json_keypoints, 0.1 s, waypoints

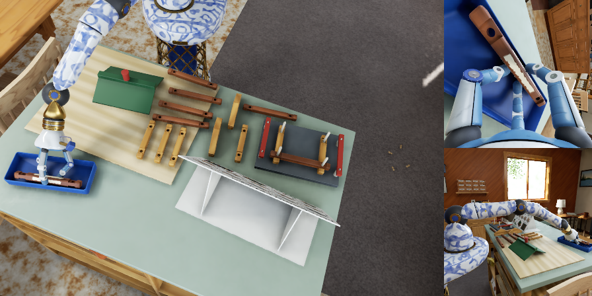R 822 -305 33, 77 -8 -63, 22 -89 39, 29, tips 0 -24 145, 20 11 150, -18 9 145. Base. Camera 1261 164 1022, -51 5 -86, -3 100 7
{"arm": {"points": [730.1, -295.5, 109.3, 816.8, -283.4, 23.6, 827.7, -327.3, 42.6], "thumb": [0.0, -23.7, 144.6], "index": [20.3, 11.2, 149.9], "middle": [-18.4, 9.5, 145.2]}, "base": [0.0, 0.0, 0.000]}

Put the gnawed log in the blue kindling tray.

{"arm": {"points": [726.2, -294.8, 114.5, 811.8, -278.9, 27.1, 824.7, -330.3, 49.3], "thumb": [0.0, -30.2, 145.1], "index": [25.3, 14.2, 148.4], "middle": [-23.9, 13.0, 145.7]}, "base": [0.2, 0.5, 0.000]}
